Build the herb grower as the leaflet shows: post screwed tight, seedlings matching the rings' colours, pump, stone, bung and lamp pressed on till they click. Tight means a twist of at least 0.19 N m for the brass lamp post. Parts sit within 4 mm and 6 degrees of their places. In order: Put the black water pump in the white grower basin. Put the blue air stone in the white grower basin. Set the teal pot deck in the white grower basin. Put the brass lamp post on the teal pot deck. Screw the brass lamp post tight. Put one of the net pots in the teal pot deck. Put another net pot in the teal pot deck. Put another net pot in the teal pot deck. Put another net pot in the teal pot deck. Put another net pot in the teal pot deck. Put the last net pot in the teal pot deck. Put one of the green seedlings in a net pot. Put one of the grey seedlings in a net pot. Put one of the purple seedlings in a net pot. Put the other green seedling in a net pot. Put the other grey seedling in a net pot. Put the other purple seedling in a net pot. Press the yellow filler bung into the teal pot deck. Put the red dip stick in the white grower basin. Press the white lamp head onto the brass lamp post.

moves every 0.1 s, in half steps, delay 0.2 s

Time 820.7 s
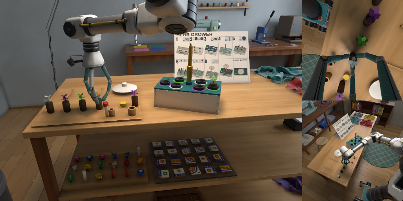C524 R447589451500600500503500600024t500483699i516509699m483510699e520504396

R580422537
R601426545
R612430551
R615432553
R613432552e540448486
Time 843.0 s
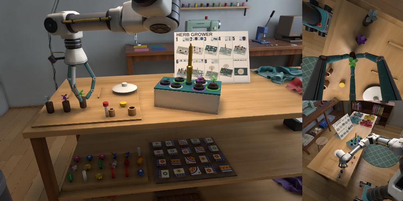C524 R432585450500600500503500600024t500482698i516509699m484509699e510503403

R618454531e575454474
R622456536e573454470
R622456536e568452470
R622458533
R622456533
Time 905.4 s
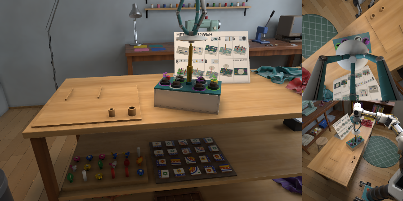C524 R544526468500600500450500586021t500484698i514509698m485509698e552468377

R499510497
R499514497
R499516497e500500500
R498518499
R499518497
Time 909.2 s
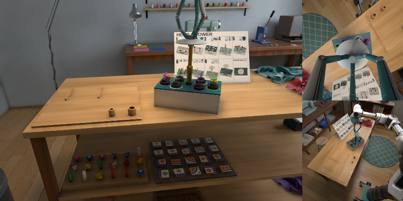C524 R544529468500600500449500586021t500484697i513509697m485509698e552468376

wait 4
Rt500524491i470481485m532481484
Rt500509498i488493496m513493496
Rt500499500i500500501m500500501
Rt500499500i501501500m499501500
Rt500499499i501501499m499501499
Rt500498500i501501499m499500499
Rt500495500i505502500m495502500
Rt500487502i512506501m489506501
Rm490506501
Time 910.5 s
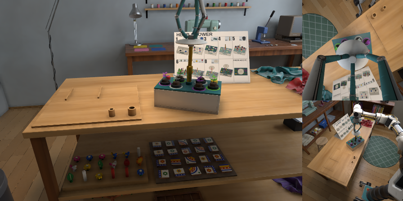C524 R544529468500600500449500586027t500480697i516511698m482511698e552468376

Rt500492501i508504501
Rt500497501
hold
R497494498m499500500
R497478498
R495458497
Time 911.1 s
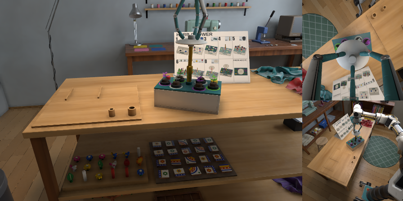C524 R544529468501600500449501586054t500467700i529517699m472517699e552468376

R481442489
R460438477
R432450461
R408464447
R390476439
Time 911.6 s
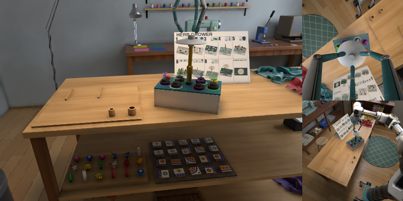C524 R541522467500600500449500586054t500467700i529517699m471517699e552466376

R382480437
R382482437
R382482437
R388484438e499496502
R397484443e497494505
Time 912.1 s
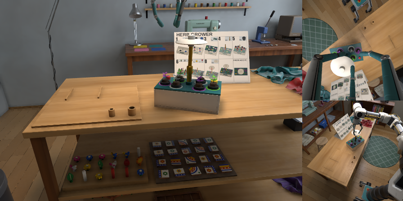C524 R520516455501600500449500586054t500467700i529517699m471517699e554466373

R418486455e497496505
R440490468e497498505
R467494481
hold
hold
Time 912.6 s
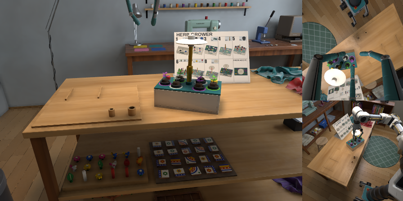C524 R500514445501600500449500586054t500467700i529517699m471517699e553465374

hold
hold
hold
hold
R497498498
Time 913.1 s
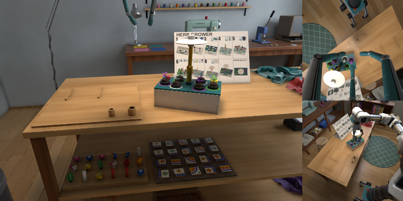C524 R498514444501600500449501586054t500467700i529517699m471517699e553465375

hold
hold
hold
hold
hold
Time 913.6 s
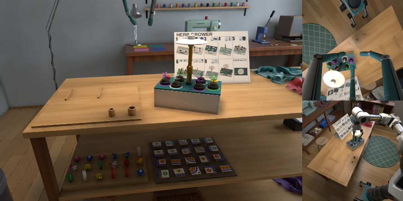C524 R498514444501600500449501586054t500467700i529517699m471517699e553465375

done
